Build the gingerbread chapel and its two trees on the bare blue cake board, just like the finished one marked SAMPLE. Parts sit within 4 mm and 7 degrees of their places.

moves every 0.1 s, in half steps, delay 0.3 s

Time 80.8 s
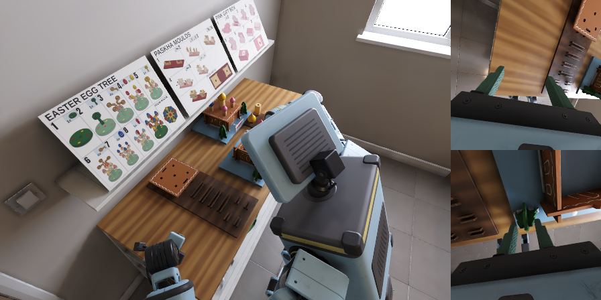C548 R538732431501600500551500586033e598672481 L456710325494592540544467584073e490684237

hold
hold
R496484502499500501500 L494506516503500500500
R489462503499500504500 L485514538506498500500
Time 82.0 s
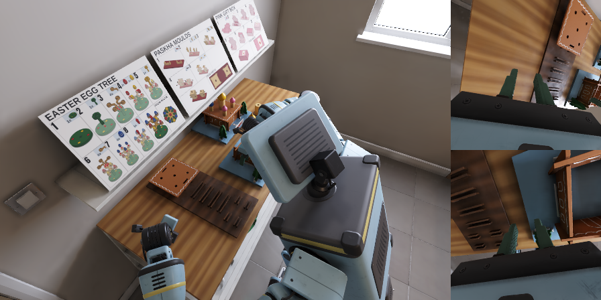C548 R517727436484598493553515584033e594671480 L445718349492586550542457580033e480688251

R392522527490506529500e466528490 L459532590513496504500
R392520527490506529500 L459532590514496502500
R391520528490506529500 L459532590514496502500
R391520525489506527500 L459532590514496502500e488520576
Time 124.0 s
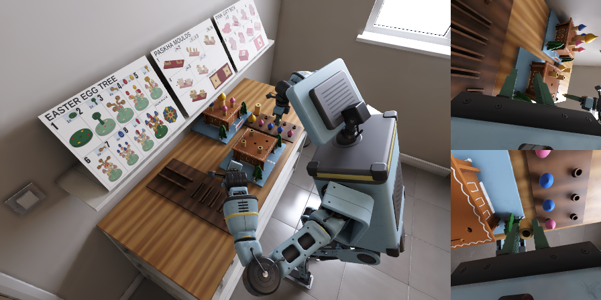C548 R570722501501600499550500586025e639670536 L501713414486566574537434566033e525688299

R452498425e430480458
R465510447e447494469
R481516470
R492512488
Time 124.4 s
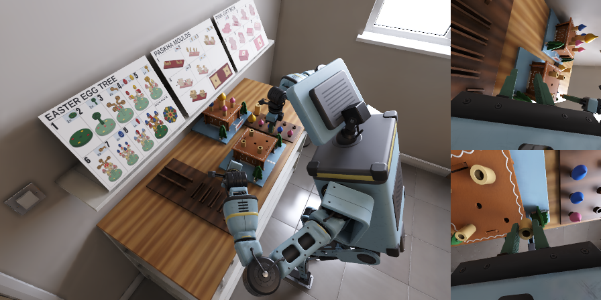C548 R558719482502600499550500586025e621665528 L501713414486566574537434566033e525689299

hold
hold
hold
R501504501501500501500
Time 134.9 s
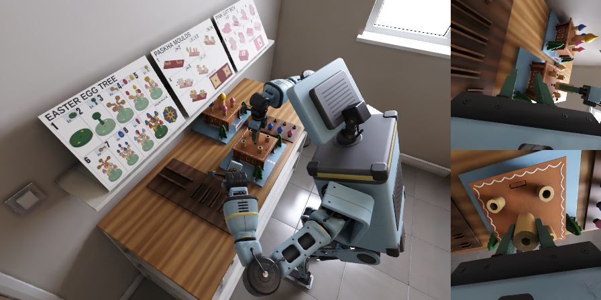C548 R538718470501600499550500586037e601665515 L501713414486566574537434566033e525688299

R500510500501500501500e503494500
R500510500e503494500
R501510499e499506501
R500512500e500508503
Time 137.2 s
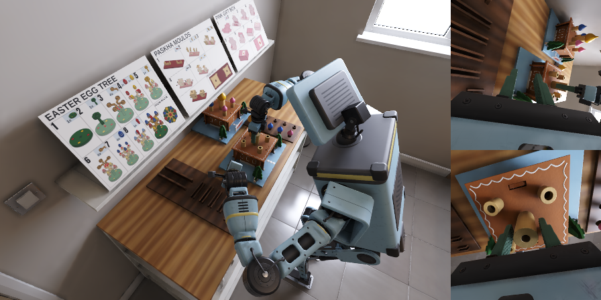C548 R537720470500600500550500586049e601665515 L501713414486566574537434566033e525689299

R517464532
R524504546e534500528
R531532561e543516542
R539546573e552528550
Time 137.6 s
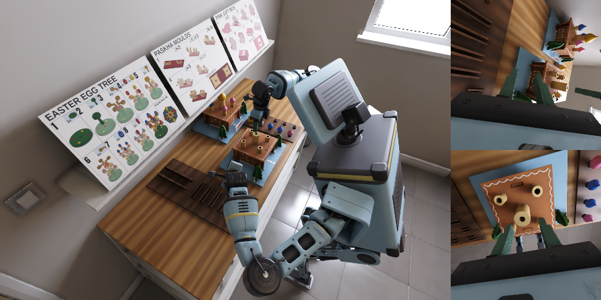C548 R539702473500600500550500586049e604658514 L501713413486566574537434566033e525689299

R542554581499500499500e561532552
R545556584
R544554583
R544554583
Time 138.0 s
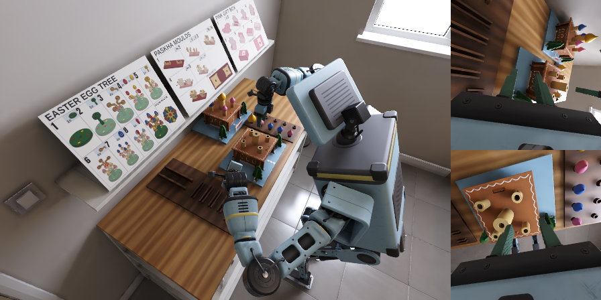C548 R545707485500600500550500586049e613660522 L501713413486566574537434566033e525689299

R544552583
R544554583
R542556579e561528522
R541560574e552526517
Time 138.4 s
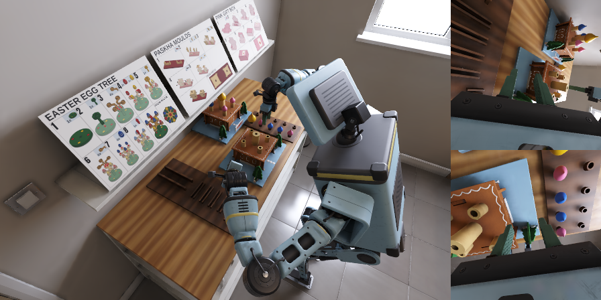C548 R555719503501600499550500586049e627669532 L501713413486566574537434566033e525689299

R530556557e537526512
R516550533e520522507
R506536514
R501518501
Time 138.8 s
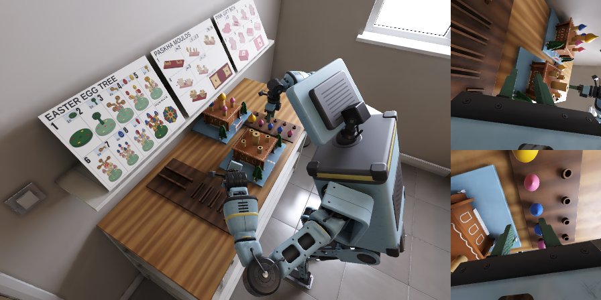C548 R564731521501600499550500586049e640675537 L501713413486566574537434566033e525689299

hold
hold
hold
R500514500
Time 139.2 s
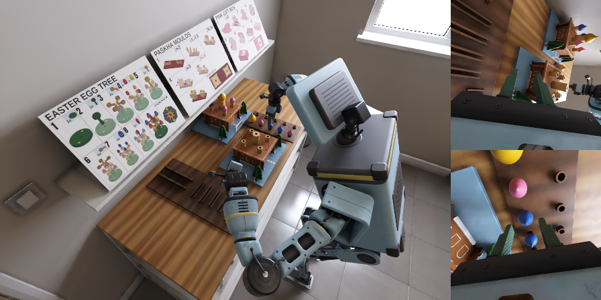C548 R566739525501600499550500586049e643679538 L501713413486566574537434566033e525688299

R500532500499500499500
R501542501
R499540501
R500534500
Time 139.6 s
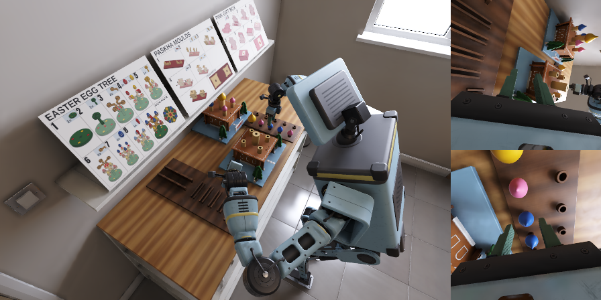C548 R566741525501600500550500586049e643679538 L501713413486566574537434566033e525688299

R500526500
R500514500
R500506500
hold
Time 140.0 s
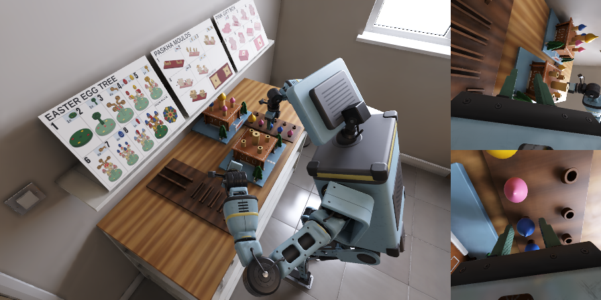C548 R566749525502600499550500586049e642683539 L501713413486566574537434566033e525688299

hold
R500500500500500500480
hold
hold
hold
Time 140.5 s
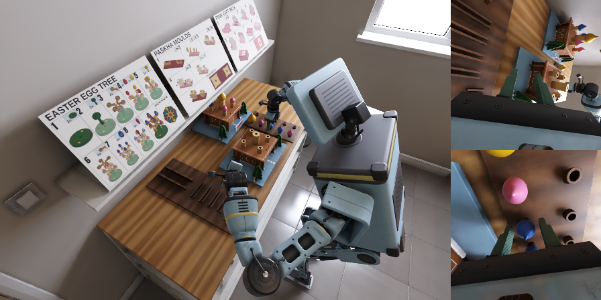C548 R566750525502600499550500586049e642684539 L501713413486566574537434566033e525688299

R500494500
R500474500500500500496
R499448499
R494422489e497466497
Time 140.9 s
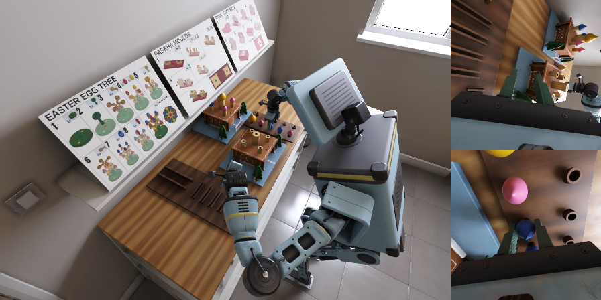C548 R566750525502600499550500586033e642684539 L501713413486566574537434566033e525688299

R485408478e484454491
R471410463
R462420450
R453432439
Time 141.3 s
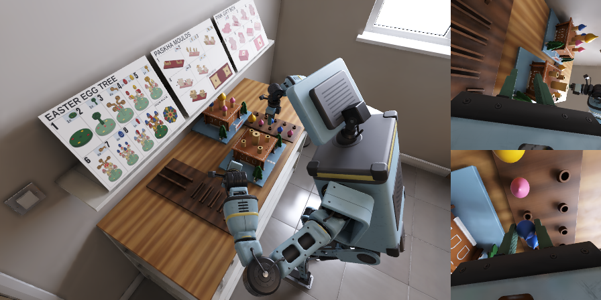C548 R565737524501600499551500586033e642680538 L501713414486566574537434566033e525688299

R447440430
R444450428
R441456425e429466460
R441464422
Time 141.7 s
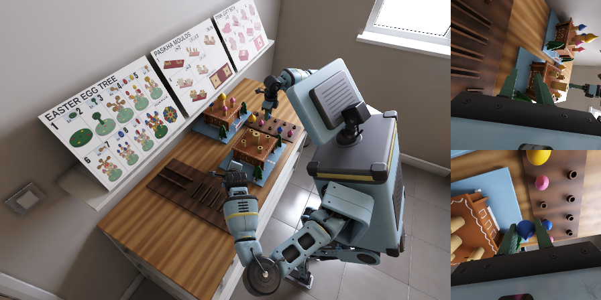C548 R557721512502600499551500586033e632671535 L501713414486566574537434566033e525689299

R439466421
R439470421501502501500
R438474420
R436482418
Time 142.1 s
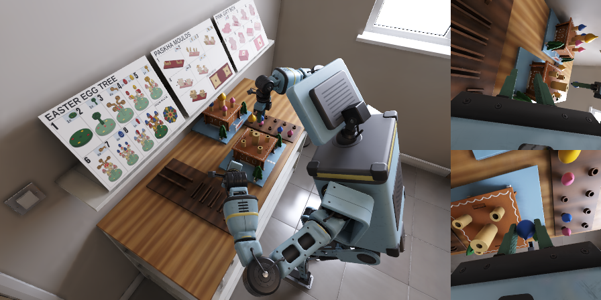C548 R544712495502600499551500586033e617665526 L501713413486566574537434566033e525688299

R438492420e436488431
R442512426
R450528436
R468540461
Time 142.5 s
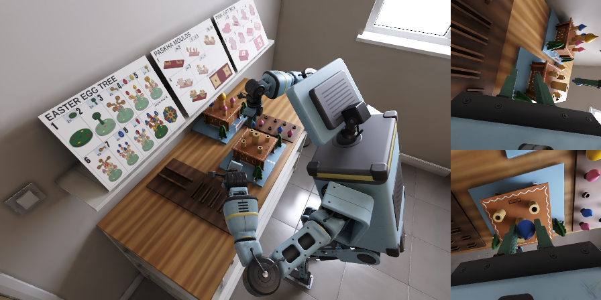C548 R531707478502600499551500586033e601661513 L501713413486566574537434566033e525688299

R485536484
R496524496
hold
hold
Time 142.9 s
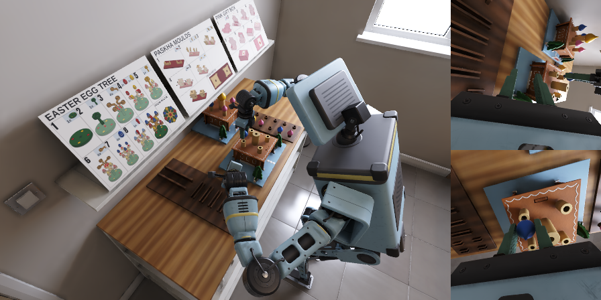C548 R522713466502600500551499586033e591663502 L501713413486566574537434566033e525688299

hold
R500502500
R500506500
R500510500501498501500
R500512500
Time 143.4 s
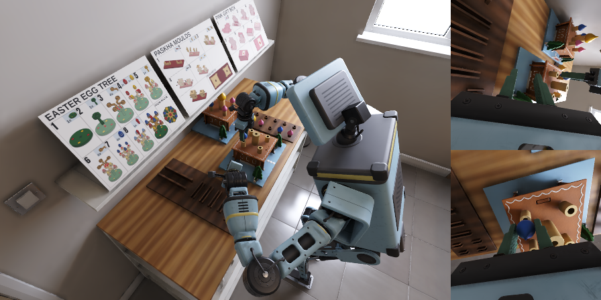C548 R521715466501600499551500586033e590665502 L501713413486566574537434566033e525688299

R500512500
R500512500
R500512500
R500512500
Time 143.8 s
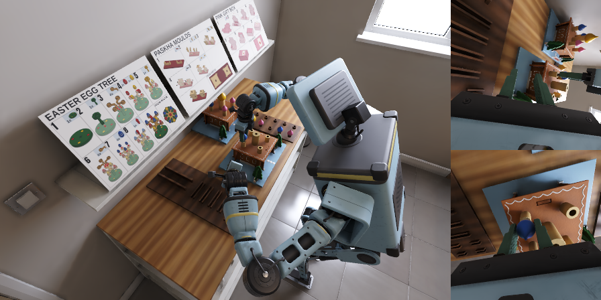C548 R521717466501600500551500586033e590665502 L501713413486566574537434566033e525688299

R500512500
R500510500
R500506500
hold
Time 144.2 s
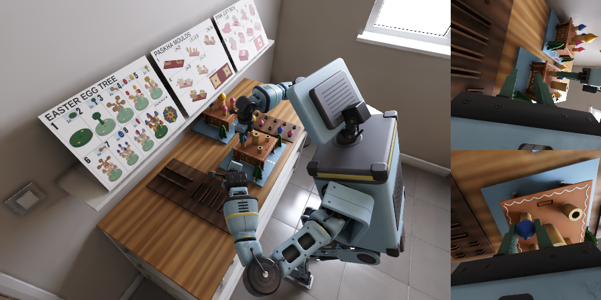C548 R521720466501600500550500586033e590667502 L501713413486566574537434566033e525688299

hold
R500502500499500501515
hold
hold
hold
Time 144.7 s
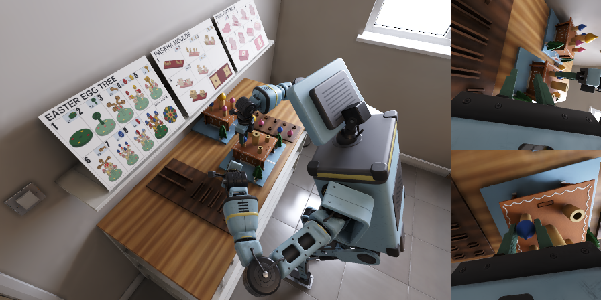C548 R521721466501600500550500586033e590667503 L501713413486566574537434566033e525688299

R500486500
R503460500
R513434506
R531418517
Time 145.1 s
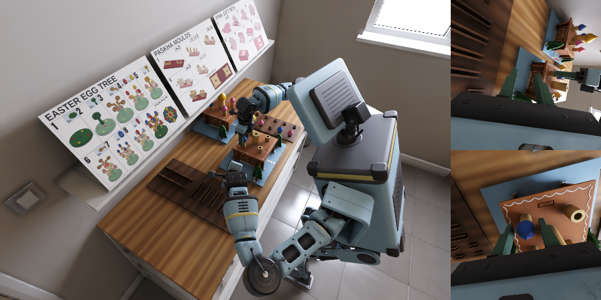C548 R522721466500600499551500586048e590668503 L501713413486566574537434566033e525688299

R553424531e544454532
R576452544
R590486552
R592512553
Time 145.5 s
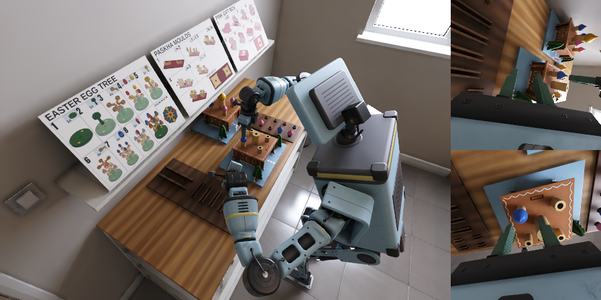C548 R526706468500600500551501586048e593662504 L501713413486566574537434566033e525688299

R591530555
R588542552500500497500
R589550551e582526555
R587552549e589526551
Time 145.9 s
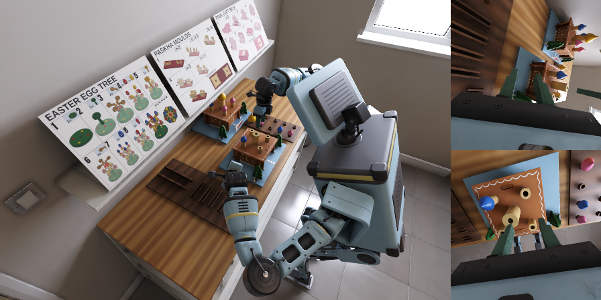C548 R545704480499600500551501586048e609658518 L501713414486566574537434566033e525689299

R586552551
R585554550
R583554548499500499500
R583556548
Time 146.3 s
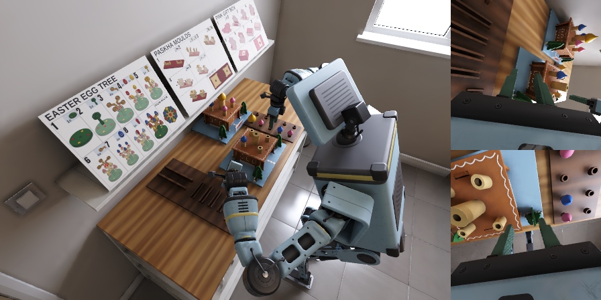C548 R564714491500600500550500586048e627664531 L501713413486566574537434566033e525689299

R582558550
R577560546e592536508
R563556538e581530503
R541548523e554522500
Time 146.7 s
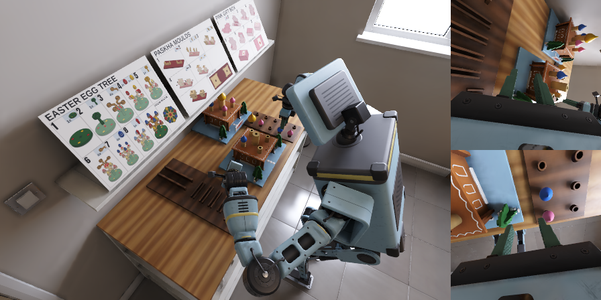C548 R582726502500600499550501586048e648673538 L501713413486566574537434566033e525689299

R522534512
R509516505
R501504501
hold
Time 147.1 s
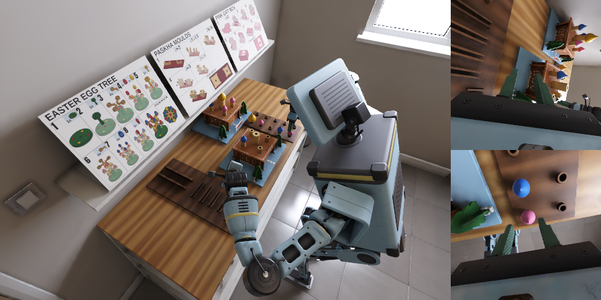C548 R594737509500600499550501586048e665680539 L501713413486566574537434566033e525689299

hold
R500514500
R500532500
R500540500
R499540501
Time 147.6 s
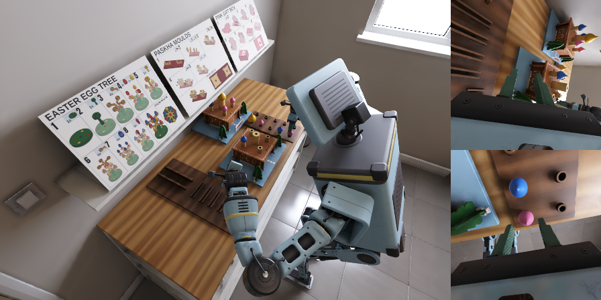C548 R594739509500600499550500586048e666681539 L501713413486566574537434566033e525689299

R499534501
R500526500
R500514500
hold
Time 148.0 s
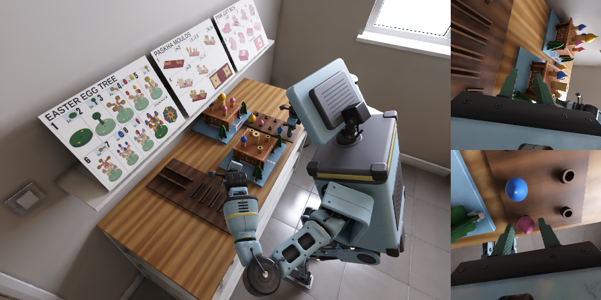C548 R594747509501600499550500586048e665684539 L501713413486566574537434566033e525689299

hold
hold
R500500500501500499482
hold
hold
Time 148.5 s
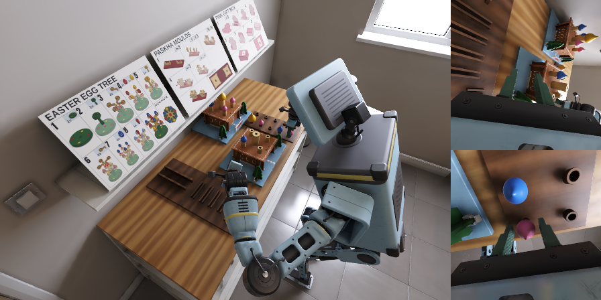C548 R594750509501600499550500586048e665685540 L501713413486566574537434566033e525689299

hold
R500486500
R500462500499500501496
R497436494
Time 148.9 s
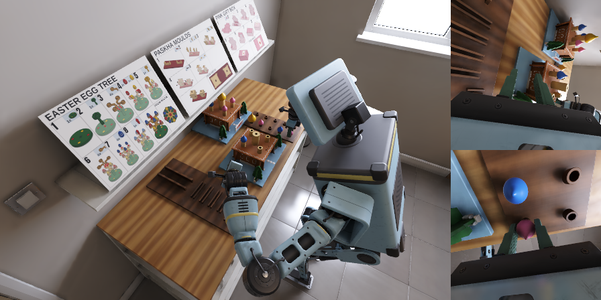C548 R594750509501600500550500586033e664685540 L501713413486566574537434566033e525689299

R491416489e490468496
R481408480e470456497
R469412466501500499500
R457424453
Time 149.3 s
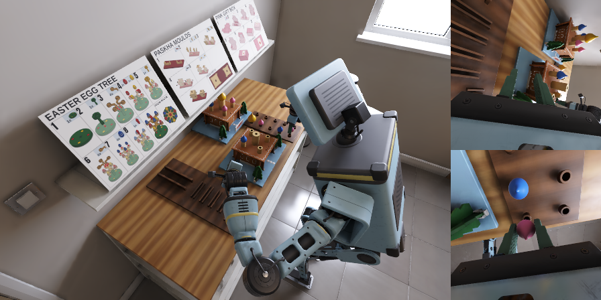C548 R594740509500600499550500586033e665683539 L501713414486566574537434566033e525689299

R446438443
R437450438
R434462433e410458478
R431472430
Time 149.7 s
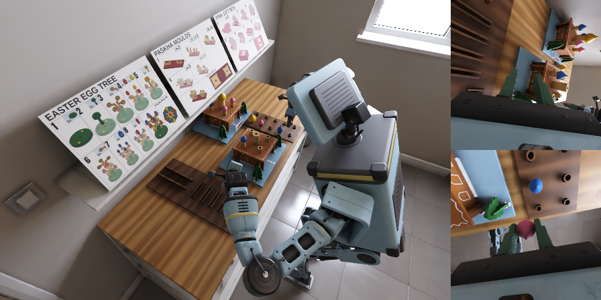C548 R586722500501600500550499586033e655674539 L501713413486566574537434566033e525689299

R430478429
R430484426
R430488426e413478453
R428490427e417476446
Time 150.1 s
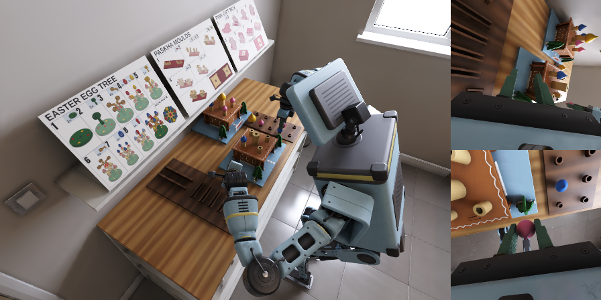C548 R571714485501600500551499586033e635665534 L501713413486566574537434566033e525688299

R428492427
R430496429
R433504431
R445510442
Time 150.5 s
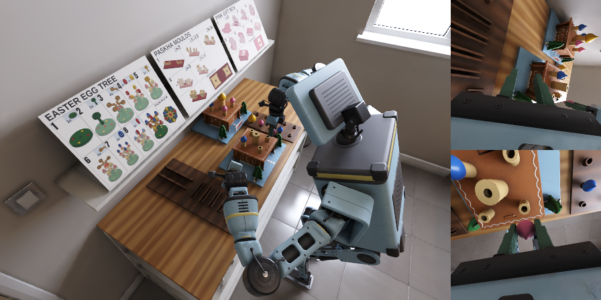C548 R556712469501600500551499586033e615660524 L501713414486566574537434566033e525689299

R464518462
R481518483
R493510493
hold
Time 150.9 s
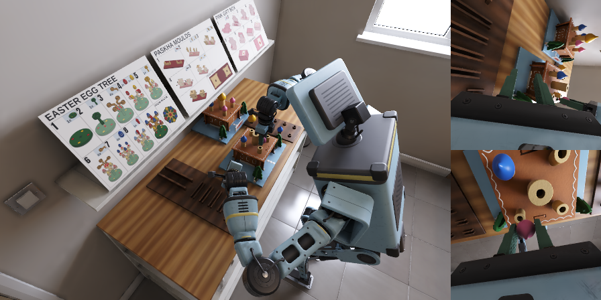C548 R543713455501600500550499586033e600660511 L501713413486566574537434566033e525689299

hold
hold
R501504501
R501510501
R500512503e500500500
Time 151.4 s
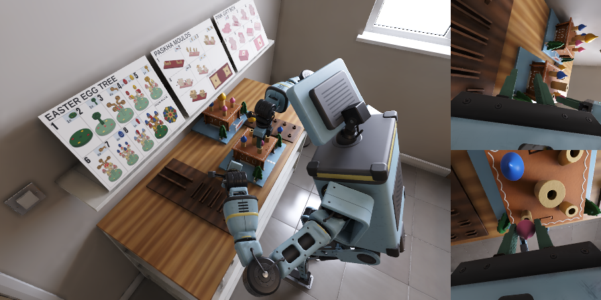C548 R542715454501600500550500586033e597661509 L501713413486566574537434566033e525689299

R499512501e501500501
R500510500e501500501
R500512500
R500512500
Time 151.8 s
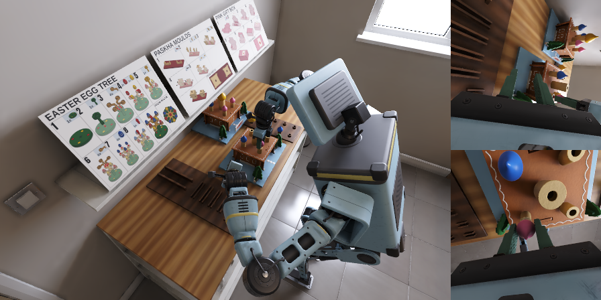C548 R542717454501600500550500586033e597662509 L501713414486566574537434566033e525689299

R500512500
R500510500
R500508500
hold
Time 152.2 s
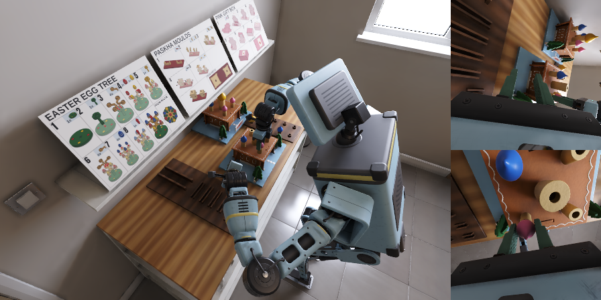C548 R542719454501600500550500586033e597662509 L501713413486566574537434566033e525689299

R500500500
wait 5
R500500500501500501515
hold
hold
hold
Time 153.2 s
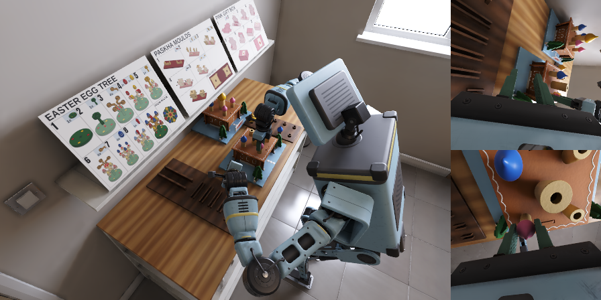C548 R542720454501600500550500586033e597663509 L501713413486566574537434566033e525689299

R500494500
R501470501
R505446507
R514428523
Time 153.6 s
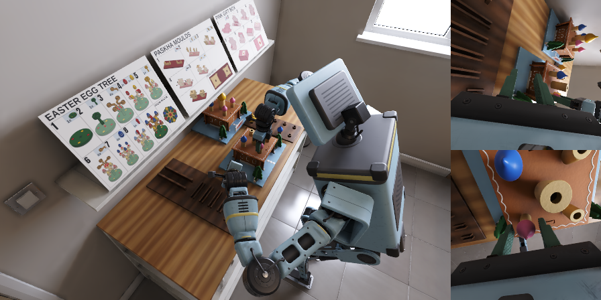C548 R542720454500600500550500586048e597663509 L501713413486566574537434566033e525689299

R526424543
R540450563
R549484580499500499500e566496555
R555508588
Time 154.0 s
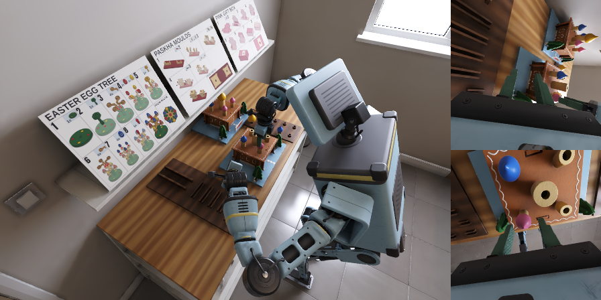C548 R543710456500600500550500586048e600658510 L501713413486566574537434566033e525689299

R555520588
R555526588
R554528589
R555528588e581526541
